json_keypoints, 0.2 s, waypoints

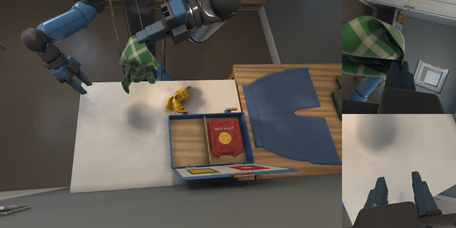R 394 -230 260, 37 44 -82, 93 -25 29, 40. L 419 36 574, 22 -92 -32, 7 -31 95, 3. Base. Camera 751 64 947, -31 9 -95, 6 100 7
{"right": {"points": [349.7, -282.1, 358.0, 366.6, -222.1, 251.1, 422.1, -237.0, 268.3]}, "left": {"points": [393.0, 146.4, 611.8, 420.2, 32.2, 584.5, 418.5, 39.2, 563.1]}, "base": [0.0, 0.0, 0.000]}

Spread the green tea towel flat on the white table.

{"right": {"points": [349.8, -282.6, 357.8, 366.6, -222.7, 250.9, 422.2, -237.6, 268.1]}, "left": {"points": [393.2, 146.0, 611.8, 420.2, 32.1, 583.5, 418.7, 38.4, 564.3]}, "base": [0.1, 0.5, 0.000]}
